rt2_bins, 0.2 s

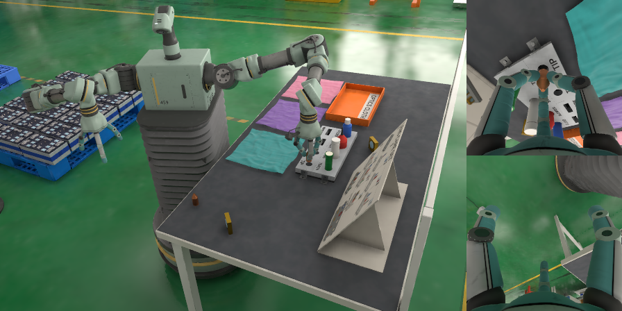R 407 -196 166, 0 0 -100, 0 100 0, 142, tips 0 -82 147, 71 41 147, -71 41 147. L 286 557 75, 0 1 -100, -31 -95 -1, 16, tips 0 13 146, 14 -8 146, -15 -11 147. Base. Camera 1560 570 990, -79 -19 -58, -17 98 -9

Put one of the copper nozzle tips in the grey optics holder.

0 128 128 128 128 128 128 0 128 128 128 128 128 128 128 128 128 128 128 124 128 128 128 253 128 128 128 128 128 128 128 128 128 128 128 128
